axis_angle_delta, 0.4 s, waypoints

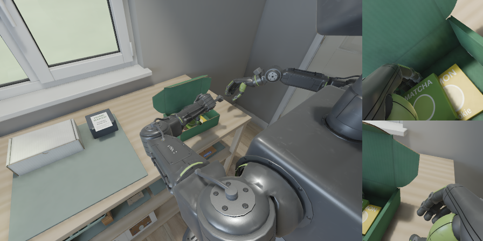R 466 -338 916, 10 49 -86, 99 -10 6, 31, tips 15 24 124, 21 70 125, 4 70 125, -13 70 122, -27 72 109. L 517 -121 809, -1 0 -100, -100 6 1, 81, tips 15 1 124, 22 -95 126, 3 -96 126, -12 -95 122, -28 -91 108. Base. Camera 30 326 1425, 58 -45 -68, -59 -80 2

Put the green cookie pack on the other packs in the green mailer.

right position: 0.0 0.0 0.0; rotation: -1.00 -0.02 -0.09 0.1; gripper: 3.2; thumb: 0.0 0.0 0.0; middle: 0.0 0.0 0.0; ring: 0.0 0.1 0.0; little: -0.1 -0.1 0.0
left position: 0.0 0.1 -0.1; rotation: 0.32 0.93 0.18 0.2; gripper: 9.6; thumb: 0.0 0.9 0.0; index: 0.0 -0.8 -0.1; middle: 0.0 -0.8 -0.1; ring: 0.0 -0.8 -0.1; little: 0.0 -1.1 -0.5
base: 0.0 0.0 0.0
